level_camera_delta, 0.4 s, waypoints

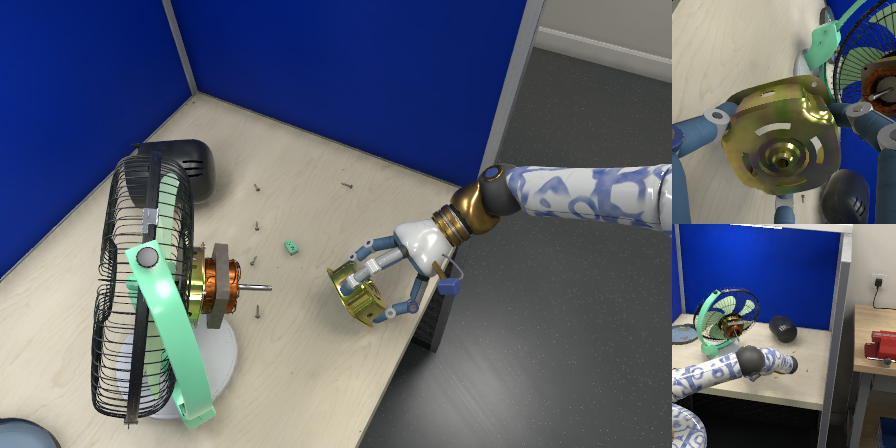R 14 688 384, -81 46 -37, -59 -60 54, 79, tips 0 -48 146, 40 24 146, -41 24 146. Camera 775, -3 80 59, 100 3 0

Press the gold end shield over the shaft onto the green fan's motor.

R492502495494504509485t500535489i457475480m544474480
